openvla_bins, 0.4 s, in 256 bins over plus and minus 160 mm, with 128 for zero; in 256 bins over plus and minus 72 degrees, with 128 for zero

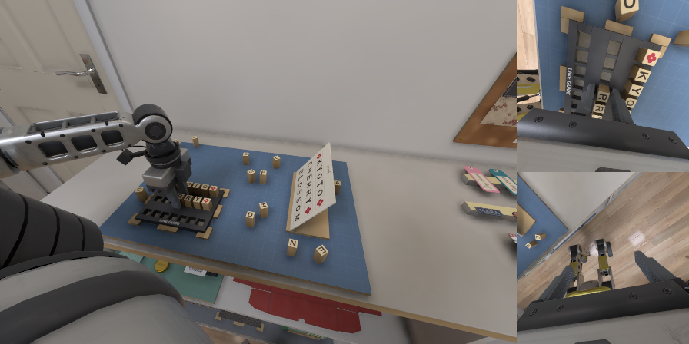R 286 120 117, 0 76 65, 80 39 -46, 110. L -201 67 518, 0 76 64, 21 -63 75, 30. Base. Head 37 40. Camera 431, 0 -76 -65

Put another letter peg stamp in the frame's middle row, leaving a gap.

128 128 128 128 128 128 255 128 112 115 128 128 128 69 128 128 128 128 128
